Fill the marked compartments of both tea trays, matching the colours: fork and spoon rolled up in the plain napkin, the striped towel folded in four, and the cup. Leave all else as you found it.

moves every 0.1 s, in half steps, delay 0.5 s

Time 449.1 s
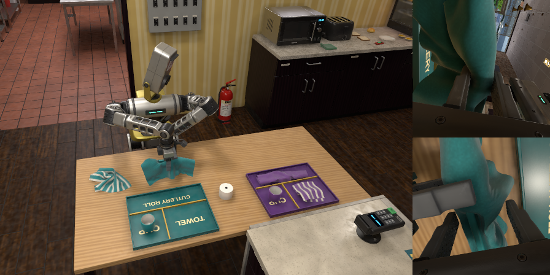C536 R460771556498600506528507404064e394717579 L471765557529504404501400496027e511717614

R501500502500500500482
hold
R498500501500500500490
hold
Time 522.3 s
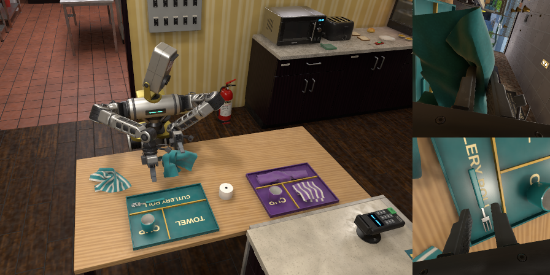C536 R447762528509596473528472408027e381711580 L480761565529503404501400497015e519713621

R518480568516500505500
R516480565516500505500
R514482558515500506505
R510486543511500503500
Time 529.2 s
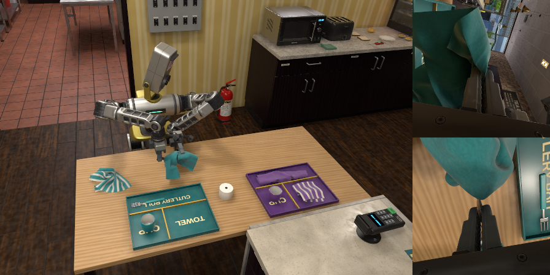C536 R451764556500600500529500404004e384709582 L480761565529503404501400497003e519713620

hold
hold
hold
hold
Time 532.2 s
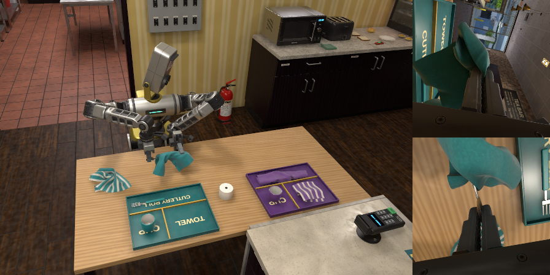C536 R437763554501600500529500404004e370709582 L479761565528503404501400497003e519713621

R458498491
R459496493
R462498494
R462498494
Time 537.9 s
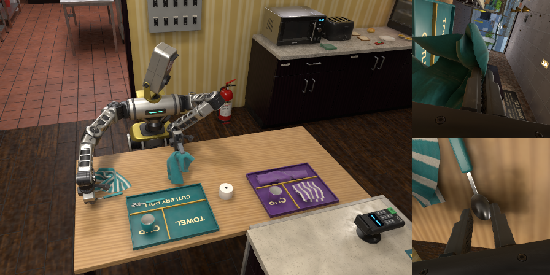C536 R373796519490594533527534410024e367741572 L480761566529503404501400497003e519713621

R513458499493502488503 L499492498509498511500
R518458508494502481500 L499490498516496516500
R524458514493502472500e445466521 L499486498522496522500
R527456519493504467500 L500484500522496527500
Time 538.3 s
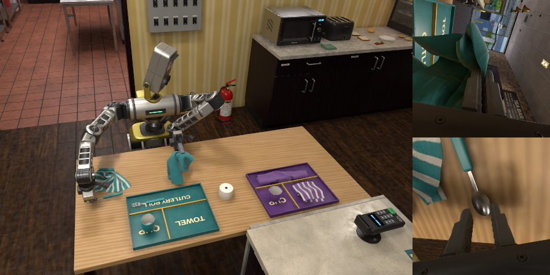C536 R374791517492595529527530409024e367738572 L480760565529505404502400496003e520713621

R528456521495504466500 L498484501522496527500
R530458520496502468500 L498484501522496527500
R530462520494502469500 L497486499523494528500e518492524
R528466521498504471500 L499488498520488528500
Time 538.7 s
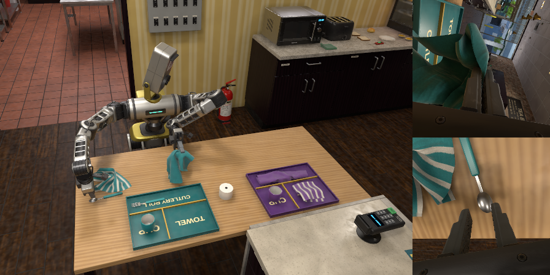C536 R378781519509597524530520407027e359732575 L480758565530521407516403484003e524711626

R528474521501504477504 L498488501516484528500
R530480520502502478500 L500492500515482526500
R530484520504502479500 L502492499515478526500
R528486521504502479500 L499492498513478527500
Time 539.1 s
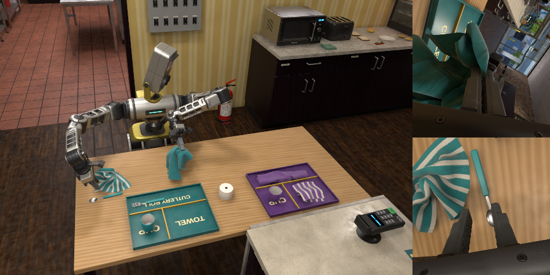C536 R384773523529593520532510406027e347729581 L479755565527539412534411471003e530710631

R528486521504502479500 L499492498513478527500
R528484521503500480500 L502492499513478527500
R528484521503502480500 L500492500513478527500
R528484521505502481500 L500492500512478525500
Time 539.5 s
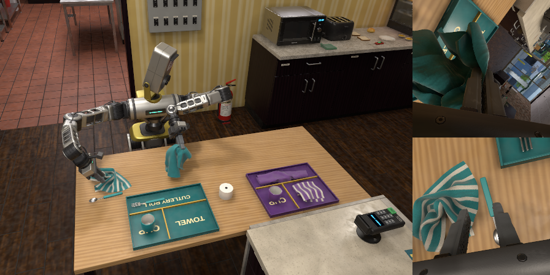C536 R390768528545587521531506405031e341730583 L479753565529555422556424467003e530709632

R528484521505502481500 L498492501514478524500
R528484521503502480500 L497494499515478526500
R525484520503502480500 L497492499512480525500
R516488512502500487500 L500494500506488515500e499496503
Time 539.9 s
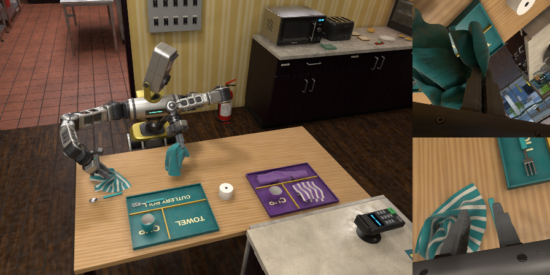C536 R396765532558579522531504405031e337732586 L479751565529568433575440472003e530710631

hold
hold
hold
hold
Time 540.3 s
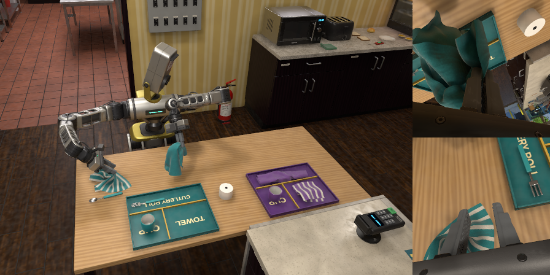C536 R402762537569569523530502405031e333734588 L479749565524579444589459480003e529711629

hold
hold
R512494509502502492504 L497496499507490512500
R523486517503502485500 L497492499511482524500
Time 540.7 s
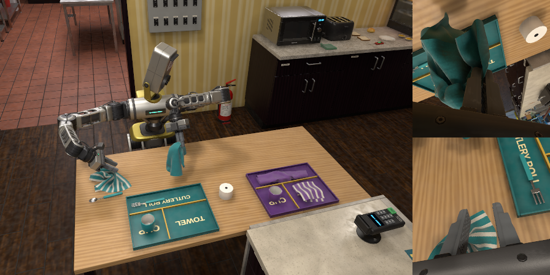C536 R403761537570567524530502405031e333734588 L479749565524580445590461481003e529710630

R525482520503502480500e485506511 L497492499513478527500
R526482522503502480500e485502513 L498492501512478525500
R527484519504502482500 L496492500513476523500
R528488517504502482500 L497492499511472519500
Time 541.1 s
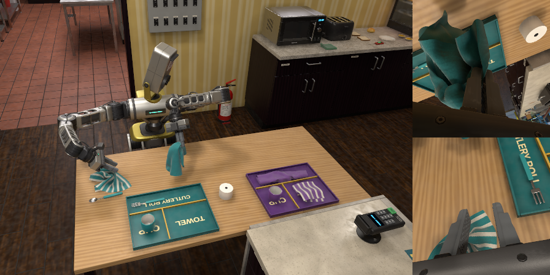C536 R404761538571566524530502405035e332735588 L479749565522582447592464483003e529710630

R528490517504504482500 L499496498508468514500
R526490518503504485500 L500496500507466512500
R525492516503504485500 L501494502508466509500
R527494515503504485500 L500494500508466509500
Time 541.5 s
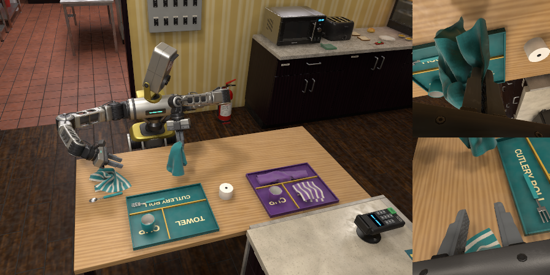C536 R411756543581553524528500404035e329736591 L478746565513591460599485499003e528711628

R526492513503504485500 L499496498506466510500
R527490515504504486500 L500496500506466510500
R527492515504506486500 L500496500508464509500e484490495
R527492515503506485500 L500496500508464509500
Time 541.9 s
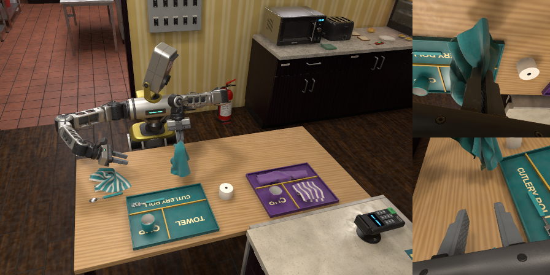C536 R416755546587544523526499403035e327738592 L478746565514594468598492521003e525711626

R524492514503504485500 L498496501508466509500
R526492513503504485500 L500496500508466509500
R527492515503504485500 L499496498506466510500
R525492516503504485500 L497496499506466510500
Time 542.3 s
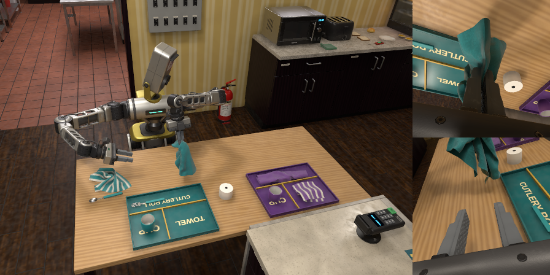C536 R422753550593532520521499402035e325741594 L478744565514596478587498548003e522709625

R526492513503504485500 L497494499509466511500
R526492513503506485500 L499494498509466511500
R525492516503506485500 L497496499508466509500
R524492514503504485500 L498496501508466509500
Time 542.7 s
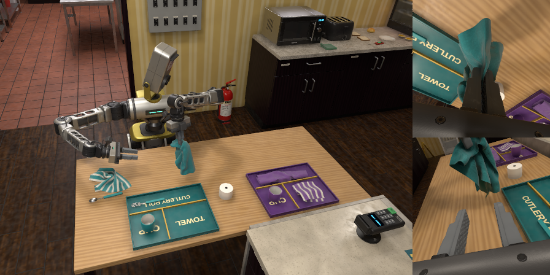C536 R427751552596522518519499402035e324743594 L478744565512598485574501567003e519709623

R523492512504504486500 L497494499506466510500e493496499
R523492512502504487505 L497496499505470509500
R518494511501502490500 L497496499504478507500
R510496506501502493500 L499498498505484504500
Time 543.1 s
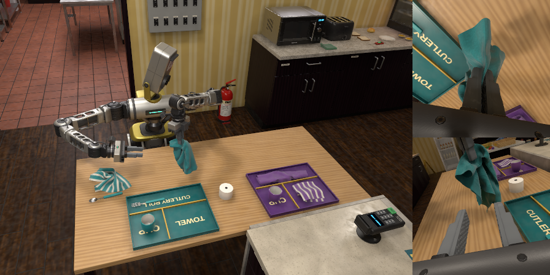C536 R433749556599509514514499401035e324745595 L477742565506600495552502586003e517709622

hold
L500500500500498500500
R500500500
hold
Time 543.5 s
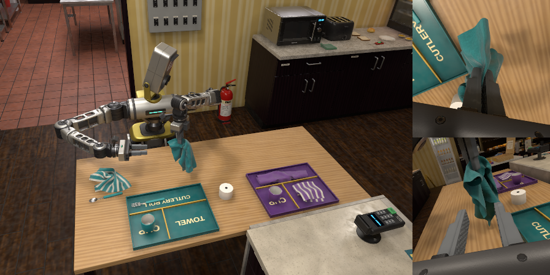C536 R437748558599501512512500401035e325748594 L477742565501600499535501594003e516709621

hold
hold
hold
hold
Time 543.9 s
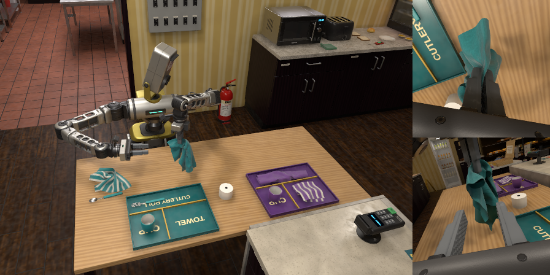C536 R438748558599500512512500401040e324749594 L477742565500600500531500595003e515709621

hold
hold
hold
hold
R504500503501498497500 L499492503
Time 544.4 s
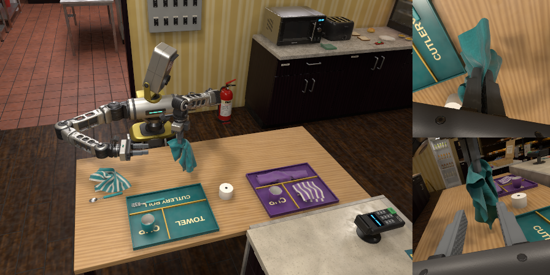C536 R438748558599500512512500401040e325749594 L477742565500600500532500595003e515709621

R507500505503498494500e505502493 L498482505
R515500510502496487500e509506491 L498468508
R519502514502494483500e513520486 L497458511e485472513
R523504517505492481500 L496450514e480464518
R523502517506492478500 L494446515e474462519
